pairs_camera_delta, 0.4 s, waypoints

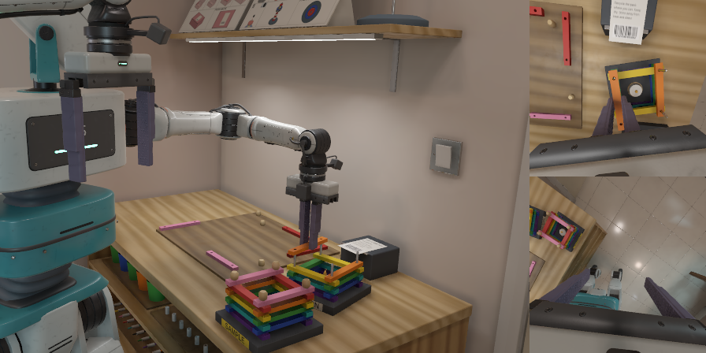R -229 -18 781, -3 97 23, -49 18 -85, 128. L 111 168 1297, -4 97 23, 75 18 -64, 17. Base. Camera 572, 3 -97 -23

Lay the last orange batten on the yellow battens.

R: position x=+0 y=+0 z=+0 | L: position x=-1 y=+32 z=+7 rotation rx=+0.1 ry=+0.2 rz=-0.1 grip=-17
